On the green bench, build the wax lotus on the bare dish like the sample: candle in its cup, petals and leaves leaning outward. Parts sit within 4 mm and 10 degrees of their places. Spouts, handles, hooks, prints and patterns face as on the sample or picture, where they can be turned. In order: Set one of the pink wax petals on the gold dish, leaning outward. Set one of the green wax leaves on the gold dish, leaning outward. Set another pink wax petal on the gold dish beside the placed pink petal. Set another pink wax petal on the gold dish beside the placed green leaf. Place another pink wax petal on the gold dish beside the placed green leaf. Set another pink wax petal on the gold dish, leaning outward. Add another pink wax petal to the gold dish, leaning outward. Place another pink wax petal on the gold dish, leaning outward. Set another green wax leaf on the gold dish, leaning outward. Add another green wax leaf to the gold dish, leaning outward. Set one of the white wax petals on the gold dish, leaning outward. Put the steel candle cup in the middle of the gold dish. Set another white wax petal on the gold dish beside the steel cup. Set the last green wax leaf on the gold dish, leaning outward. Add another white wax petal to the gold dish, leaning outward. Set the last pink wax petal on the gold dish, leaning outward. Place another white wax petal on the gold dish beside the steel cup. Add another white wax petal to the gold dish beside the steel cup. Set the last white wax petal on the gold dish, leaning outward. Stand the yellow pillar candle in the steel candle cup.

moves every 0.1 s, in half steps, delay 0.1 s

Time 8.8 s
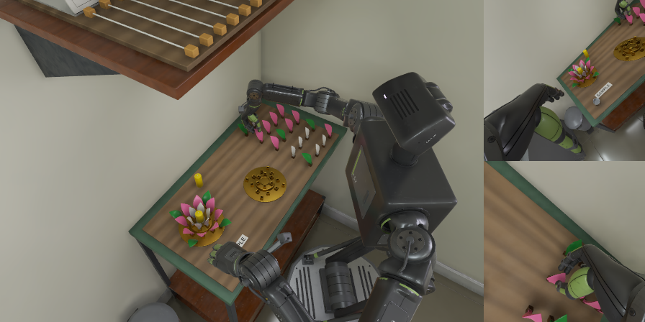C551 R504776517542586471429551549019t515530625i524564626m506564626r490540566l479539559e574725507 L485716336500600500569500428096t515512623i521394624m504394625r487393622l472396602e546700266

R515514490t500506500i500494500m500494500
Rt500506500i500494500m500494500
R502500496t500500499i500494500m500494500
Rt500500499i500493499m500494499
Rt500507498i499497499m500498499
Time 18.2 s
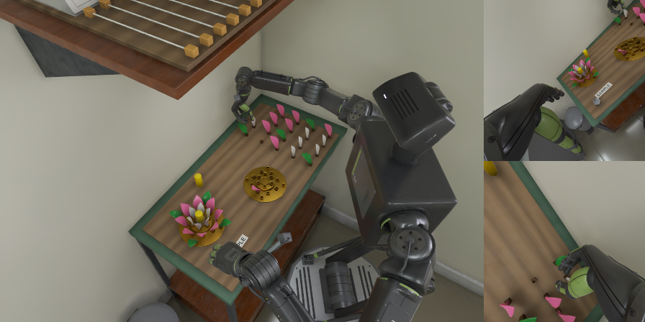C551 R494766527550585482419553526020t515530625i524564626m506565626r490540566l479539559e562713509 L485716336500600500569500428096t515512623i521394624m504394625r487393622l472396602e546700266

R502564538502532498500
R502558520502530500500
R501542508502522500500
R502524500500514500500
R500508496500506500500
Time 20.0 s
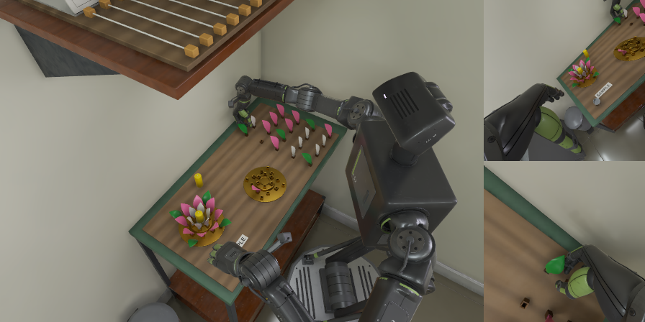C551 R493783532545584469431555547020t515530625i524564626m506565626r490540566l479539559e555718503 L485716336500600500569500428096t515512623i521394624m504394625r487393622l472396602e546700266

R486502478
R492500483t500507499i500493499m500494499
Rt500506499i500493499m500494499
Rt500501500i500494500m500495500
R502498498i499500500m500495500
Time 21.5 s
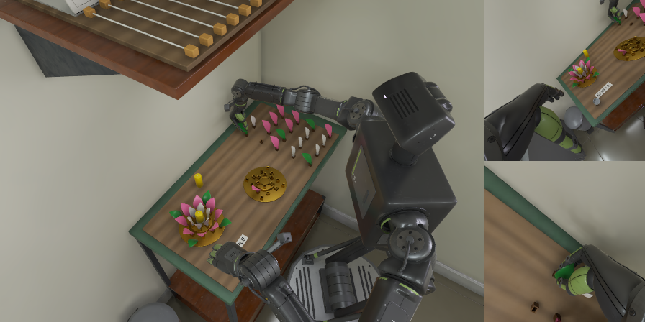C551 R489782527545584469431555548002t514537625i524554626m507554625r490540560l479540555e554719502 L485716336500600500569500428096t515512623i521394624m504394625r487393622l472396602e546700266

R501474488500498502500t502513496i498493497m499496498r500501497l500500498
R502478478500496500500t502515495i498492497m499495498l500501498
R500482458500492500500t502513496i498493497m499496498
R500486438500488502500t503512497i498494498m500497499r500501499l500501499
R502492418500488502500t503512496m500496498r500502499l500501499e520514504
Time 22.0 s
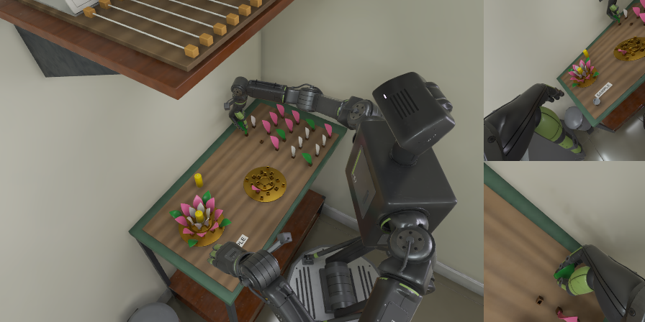C551 R489776522546584471429554545001t514537624i524553626m506554625r490541557l479541552e557719504 L485716336500600500569500428096t515512623i521394624m504394625r487393622l472396602e546700266

R502496406502488500500t503514495i498493497e514512501
R500498400500488500500t503515495i498491497m500495498
R498498399500488502500t503516495
R498498399500488502500
R500498400500488500500m499494497
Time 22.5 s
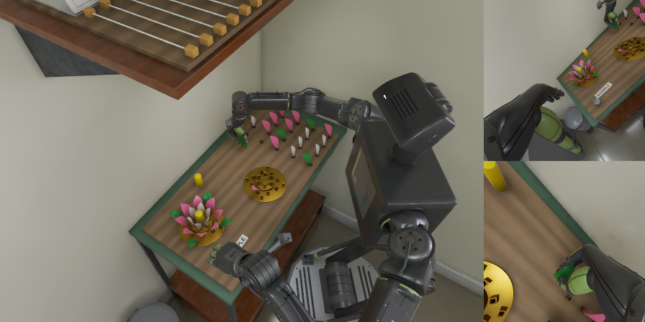C551 R489776497548585477424553537001t514537625i524553626m507554625r490543556l478542551e561723503 L485716336500600500569500428096t515512623i521394624m504394625r487393622l472396602e545700266

R500496400500488502500i497491496
R500496401500488502500
R500498405500488500500
R499498411500488500500t504514495i498492497m500496498
R501500430500488502500t504515495m500495498
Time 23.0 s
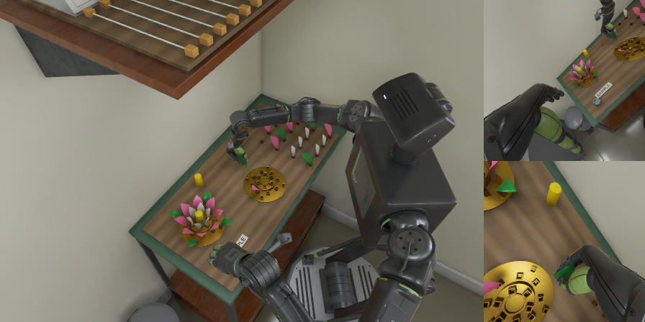C551 R489775470550585483419552527001t514537625i523553626m506554625r490543556l478542551e556729497 L485716336500600500569500428096t515512623i521394624m504394625r487393622l472396602e545700266

R501502450500488502500t504511496i499493497m500497498
R501502472500490502500
R501502488
R502502496498498500500
hold
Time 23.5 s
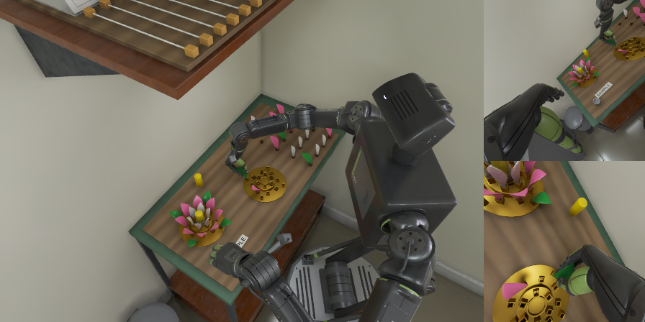C551 R489776458550586488417551520002t514537624i524553625m506554625r490543556l478542551e553732493 L485716336500600500569500428096t515512623i521394624m504394625r487393622l472396602e546700266

hold
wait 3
R502500502
hold
R502498502502500500500
hold
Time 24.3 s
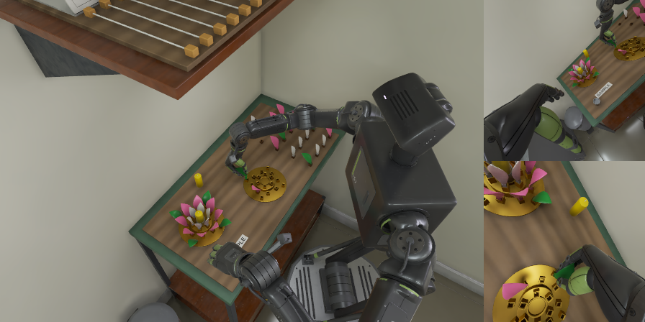C551 R489777458550586488417552519002t514537624i524553625m506554625r490543556l478542551e553732492 L485716336500600500569500428096t515512623i521394624m504394625r487393622l472396602e546700266

hold
hold
R502500498506506497500
R502502498511512493500
R502504500
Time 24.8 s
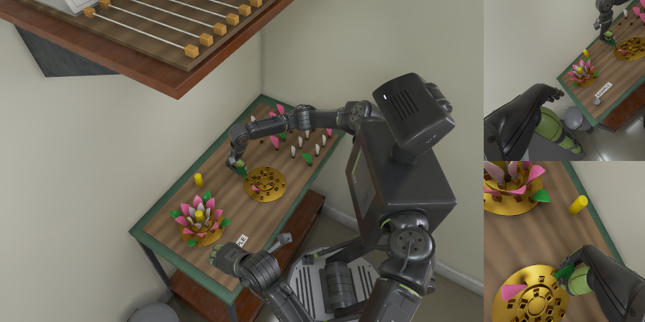C551 R489777458552585489418553524002t514537624i524553625m506554625r490543556l478542551e552732492 L485716336500600500569500428096t515512623i521394624m504394625r487393622l472396602e546700266

R502504500502502498500
R504506500
R504508500
R502510500
R502510500
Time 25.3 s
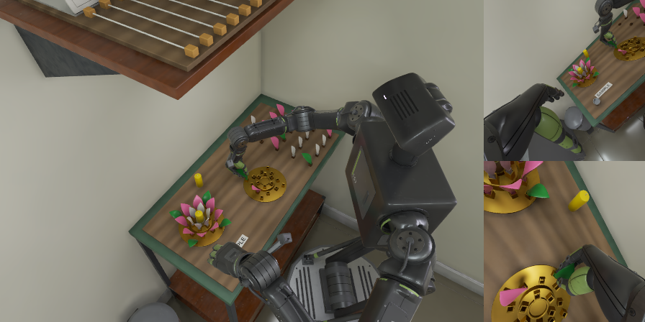C551 R490779458553584490420553527002t514537624i524553625m506554625r490543556l478542551e551733491 L485716336500600500569500428096t515512623i521394624m504394625r487393622l472396602e546700266

R502510500t504512496i498492497m500498499
R500510500
hold
hold
R502498500
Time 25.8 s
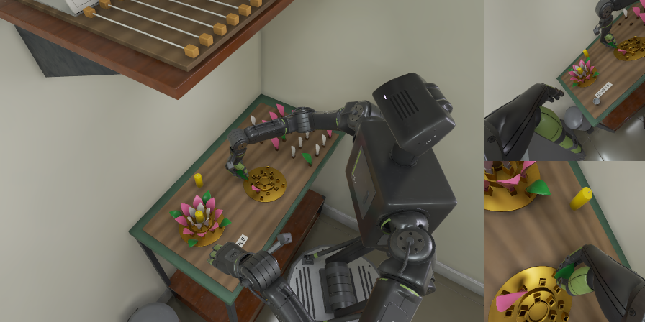C551 R489782458553584490420554527002t515537624i525553625m507554625r490543556l478542551e552734490 L485716336500600500569500428096t515512623i521394624m504394625r487393622l472396602e546700266

hold
Rt504510498i498493498m499498500
Rt502504499i499497499m500499500
R500496500t500499500i500501500m500501500
R498494500t500498500i500503500m501503500
R498494500t500496500i500505500m500505500
R496492502t500493499i500510499m500508500r500500503l500499503
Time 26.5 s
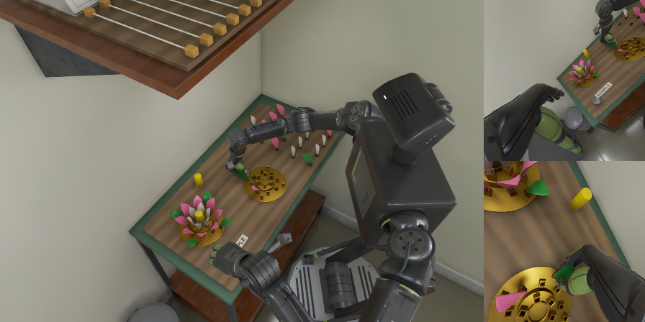C551 R489782458553584490420553527005t515534625i525555626m507555625r490543556l478542551e551733490 L485716336500600500569500428096t515512623i521394624m504394625r487393622l472396602e545700266

R490488503t500495499r500499504
R479482506t500498500i499505500r500498507l501498506
R471478507m500502500
R463478510r499500503l500500503
R459480510r500500502l500500502
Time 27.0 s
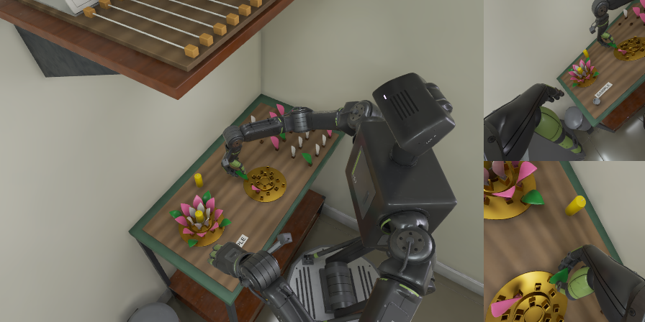C551 R484778459553584490420553527019t515529625i524564625m507563625r490541563l479539557e547732488 L485716336500600500569500428096t515512623i521394624m504394625r487393622l472396602e546700266

R473476507r500500502l500500502
R492470503
R502450500r500499501
R504428500r500499501
R502416500e481464510
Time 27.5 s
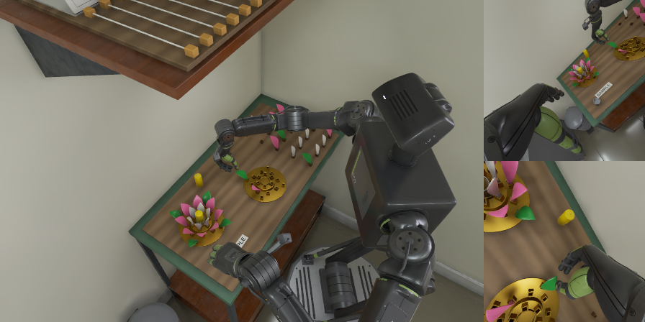C551 R478770461553584490420553527019t515530625i524564625m507564625r490541565l478539559e542728487 L485716336500600500569500428096t515512623i521394624m504394625r487393622l472396602e546700266

R502416500e480452516
R502434500e484454516
R502458500e488462515
R502476500
hold
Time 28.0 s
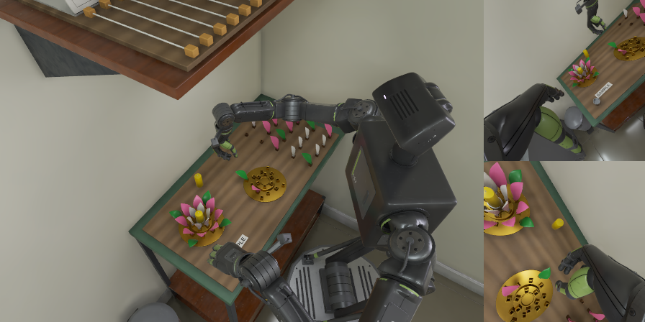C551 R478752461553584490420553527019t515530625i524564625m507564625r490540566l478539559e538717491 L485716336500600500569500428096t515512623i521394624m504394625r487393622l472396602e546700266

hold
hold
B500501498
B502504488
B504509473
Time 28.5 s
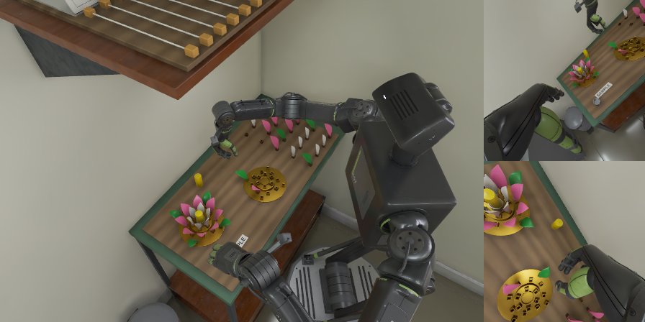C551 R478751461553584490420553527019t515530625i524564625m507564625r490540566l478539559e538716491 L484716336500600500569500427096t515512623i521394624m504394625r487393622l472396602e545700266

B506515458
B508520446
B510523437
B511524433
B512524431
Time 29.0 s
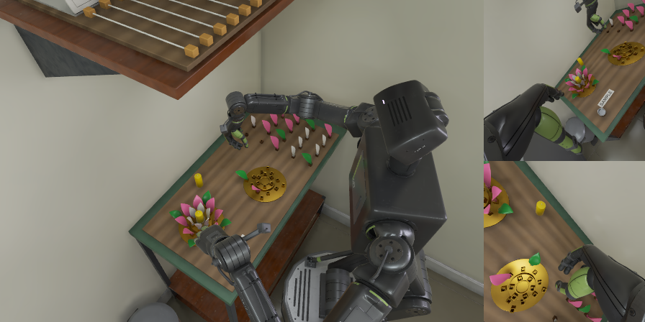C551 R490751473550584480427553542019t515530625i524564625m507564625r490540566l478539559e553716492 L472716350500600500553500415096t515512623i521394624m504394625r487393622l472396602e522700269

B511523433
B510521439
B508517450
B506513462
B503508477
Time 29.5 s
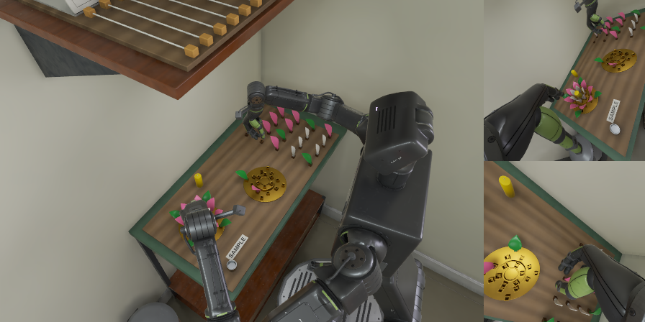C551 R507751485544584469438553558019t515530625i524564625m507564625r490540566l478539559e573716488 L461716368501600500533500406096t515512623i521394624m504394625r487393622l472396602e490700279

B501503491
hold
hold
hold
hold
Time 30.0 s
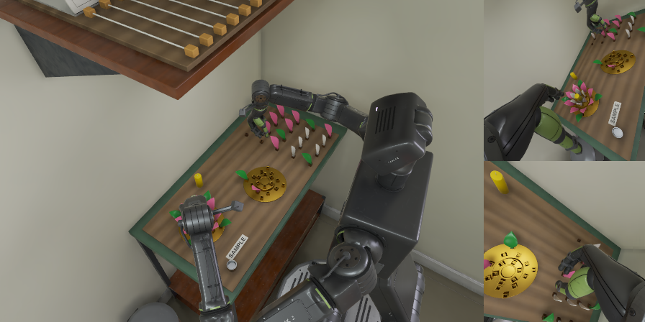C551 R510751486543584468440553559019t515530625i524564625m507564625r490540566l478539559e577716487 L461716371500600500530500405096t515512623i521394624m504394625r487393622l472396602e485700281

hold
hold
R502498499
hold
hold
R507494506
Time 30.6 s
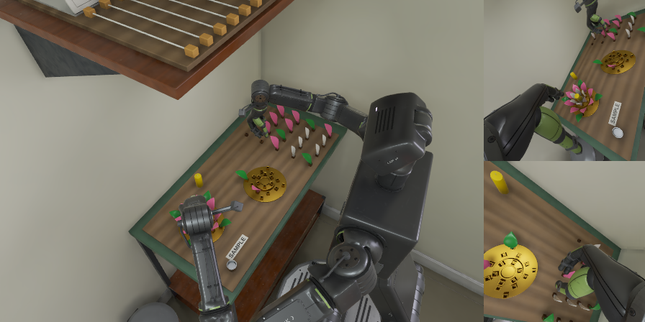C551 R509751486543584468440553559019t515530625i524564625m507564625r490540566l478539559e577716487 L461716371500600500530500405096t515512623i521394624m504394625r487393622l472396602e485700281

R513490517500498500500e510484511
R522490537499496503500e524474519
R532494552e532478518
R541496566499496503500
R548498578499496503500
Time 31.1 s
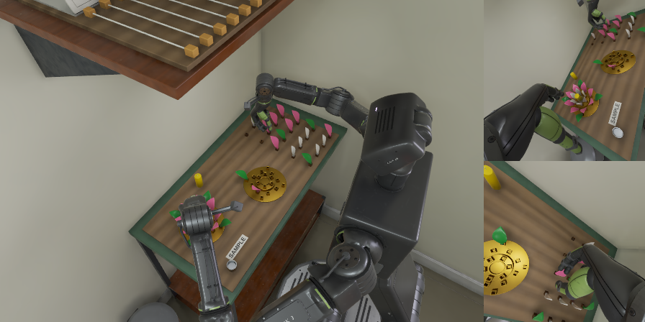C551 R514750496543585469438553558019t515530625i524564625m507564625r490540566l478539559e582712490 L461716371500600500530500405096t515512623i521394624m504394625r487393622l472396602e485700281

R550498584499496503500
R549498582499496503500
R549498582499496503500
R549498582501496502500
R549500582501496502500
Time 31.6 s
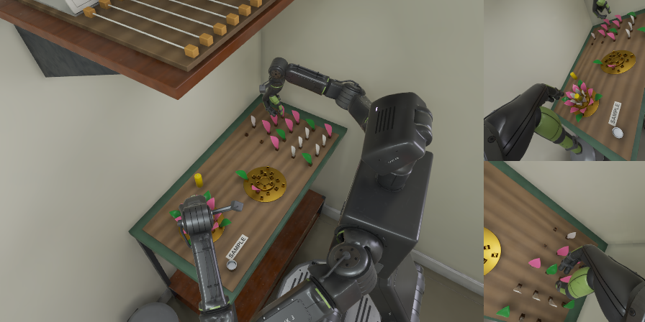C551 R527750519542585469434552554019t515530625i524564625m507564625r490540566l478539559e592708494 L461716371500600500530500405096t515512623i521394624m504394625r487393622l472396602e485700281

R549504582499494503500
R549518580
R547534576501496502500
R539550565501494502500
R531562550501494502500
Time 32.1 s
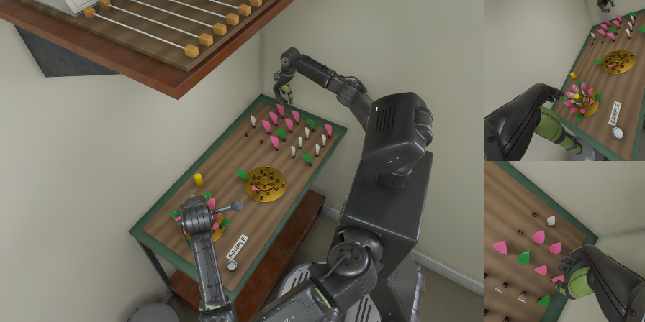C551 R540756542541586470431551551019t515530625i524564625m507564625r490540566l478539559e593705495 L461716371500600500530500405096t515512623i521394624m504394625r487393622l472396602e485700281

R521564533501496502500
R510556516501496502500
R506540504
R504522499
R501508497
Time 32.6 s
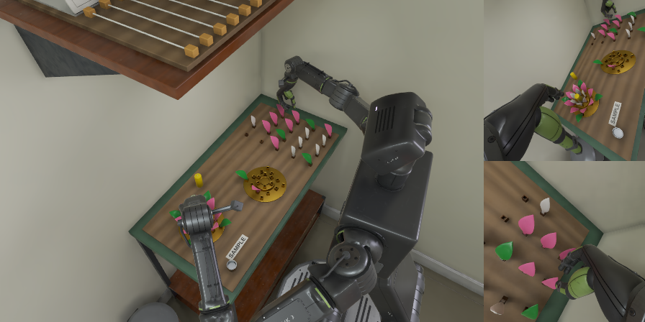C551 R544771549541586471429550549019t515530625i524564625m507564625r490540566l478539559e586708493 L461716371500600500530500405096t515512623i521394624m504394625r487393622l472396602e485700281

R501500497500498500500
hold
hold
R500496496
hold
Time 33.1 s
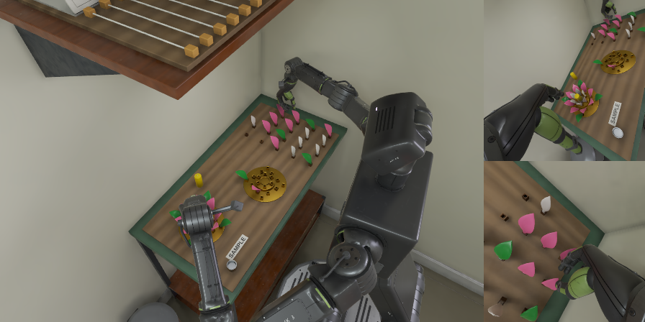C551 R544772550542586471428550548019t515530625i524564625m507564625r490540566l478539559e585708493 L461716371500600500530500405096t515512623i521394624m504394625r487393622l472396602e485700281

R508502493
R516514486
R522522479502502499500
R524522478
R522520484t500506499i500495500m500496500
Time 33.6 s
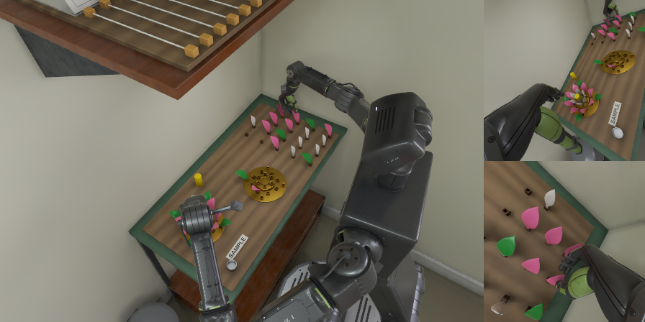C551 R548776546542586472429551549019t515530625i524564625m507564625r490540566l478539559e591711493 L461716371500600500530500405096t515512623i521394624m504394625r487393622l472396602e485700281

R517516487
R509510490t500506500i500495500m500496500
R504502494i500495500m500496500
Rt500498500i500495500m500496500
Ri500494500m500495500
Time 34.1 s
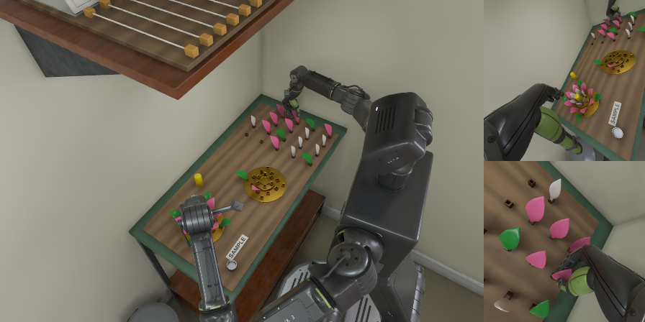C551 R551779544542586471429551549008t515535625i524557626m507558625r490540566l478539559e597714492 L461716371500600500530500405096t515512623i521394624m504394625r487393622l472396602e485700282

Ri500497500m500495500
Ri500500499m500495500
Rt501503499i500498499m500500499
Rt501510498i499495499m499499499r500501499l501500499
Rt501515496i498493498m499497498r500500497l501500497
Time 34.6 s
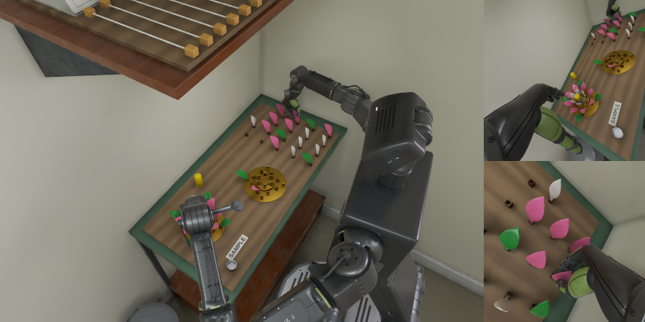C551 R551779544542586471429551549006t515533624i524554625m507554625r490540566l478539559e597714492 L461716371500600500530500405096t515512623i521394624m504394625r487393622l472396602e485700282

R500496496t501515495i498492497m499494497
Rt502514496i498491497m500493497r500500497
Rr500500497l500500498
Rr500500497l500500498
Rr500500497l500501498
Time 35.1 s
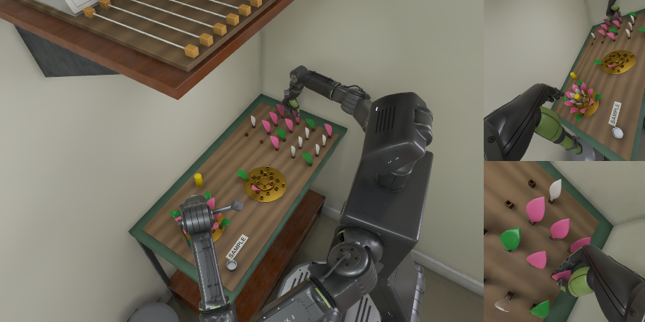C551 R551779544542586471429551549004t515534624i524552626m507554625r490540561l479539555e598714492 L461716371500600500530500405096t515512623i521394624m504394625r487393622l472396602e485700281

hold
R501494497r500501497l500501498
R501490497
R501486497
R501482497r499501499l500501498
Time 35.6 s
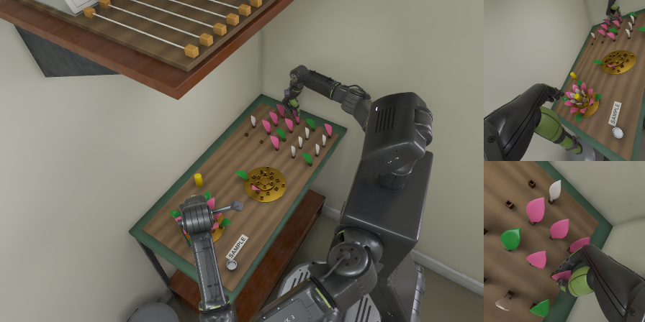C551 R551778544542586471429551549004t515534624i524552626m507554625r490541557l479541553e598713492 L461716371500600500530500405096t515512623i521394624m504394625r487393622l472396602e485700281

R501476497
R500472496501498502500
R498470490500494500500r500501499
R496466482500486500500
R491454469500476500500
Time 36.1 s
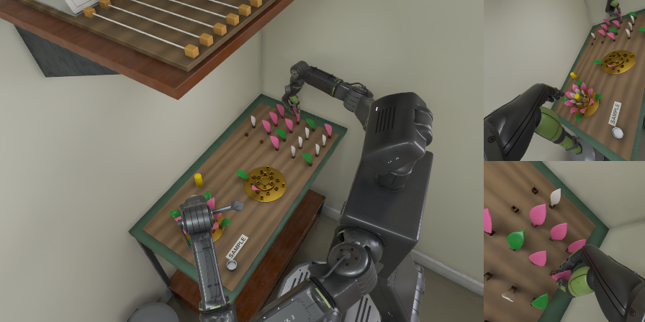C551 R550772543542586473427550547004t515534624i524552626m507554625r490542556l478542551e600711493 L461716371500600500530500405096t515512623i521394624m504394625r487393622l472396602e485700281

R488448455500468500500
R483462442500466500500
R480484435500466500500
R477494432498464501500
R477496432498464501500
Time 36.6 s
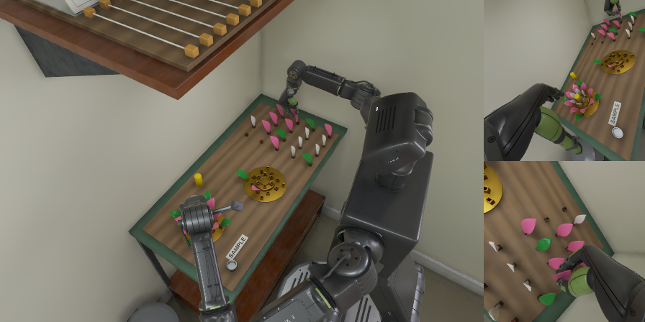C551 R546763529548587487416550522004t515534624i524552626m507554625r490542556l478542551e606710494 L461716371500600500530500405096t515512623i521394624m504394625r487393622l472396602e485700281

R478498429501464502500
R478498429501464502500
R479498431498464501500
R479498431498464501500
R479498431500464500500e491504499
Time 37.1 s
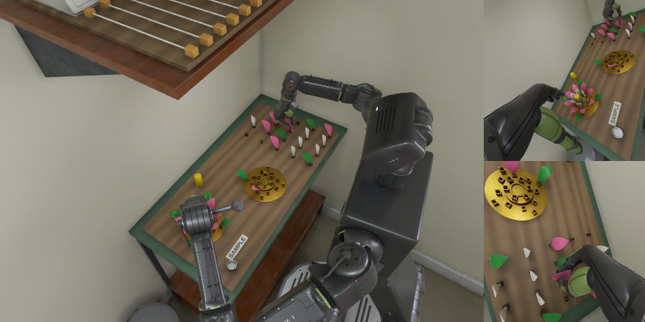C551 R539763511549587504413549491004t515534624i524552626m507554625r490542556l478542551e608711493 L461716371500600500530500405096t515512623i521394624m504394625r487393622l472396602e485700282

R479498431500466500500
R480496433498466501500
R481498430498464501500
R479498431501464502500
R479498431500464500500
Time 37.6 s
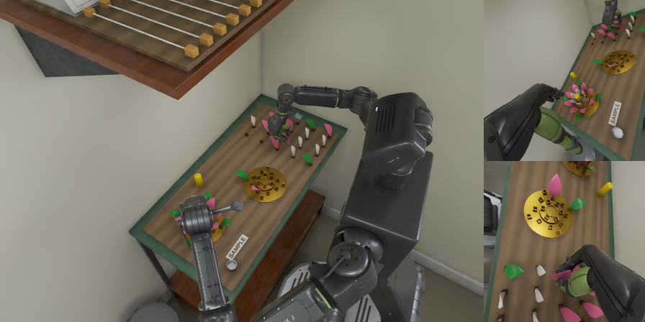C551 R533763493544588520421548462004t515534624i524552626m507554625r490542556l478542551e605713492 L461716371500600500530500405096t515512623i521394624m504394625r487393622l472396602e485700282

R481496432498464501500
R480496433498464501500
R481498432500466500500i497491496m499495497r500501500
R481498432500466500500
R481498432498464501500
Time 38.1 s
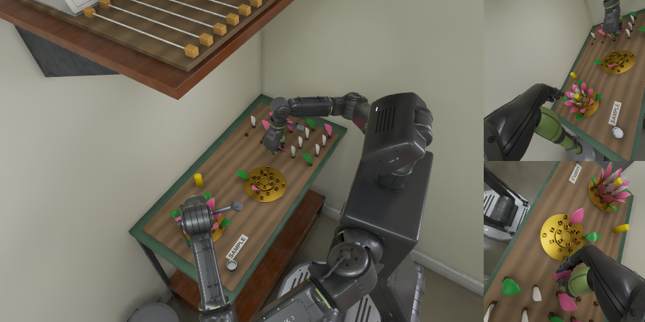C551 R528763474534588534439548437003t514534624i524552626m507554625r490543556l478542551e597718490 L461716371500600500530500405096t515512623i521394624m504394625r487393622l472396602e485700281

R481498432498464501500
R481498432498464501500
R480498433498464501500
R482498434500464500500
R483498436501464502500
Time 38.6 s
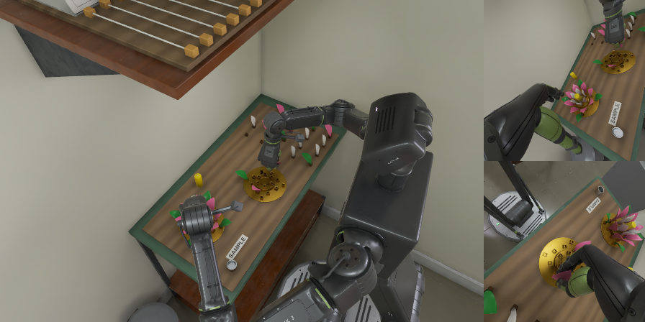C551 R521763456520589542464546419004t514534624i523552626m506554625r490543556l478542551e585723486 L461716371500600500530500405096t515512623i521394624m504394625r487393622l472396602e485700281

R482498434498464501500
R482500434498464501500
R485504442500464500500
R488512449500464500500
R490526461498466501500
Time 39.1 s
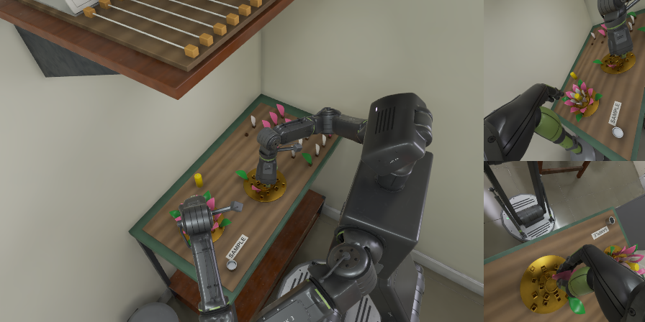C551 R516764439504589546494546411004t514534624i523552626m506554625r490543556l478542551e573726480 L461716371500600500530500405096t515512623i521394624m504394625r487393622l472396602e485700281

R495536474498468501500
R500532487498474501500
R503520497500482500500
R504510500500490500500
hold
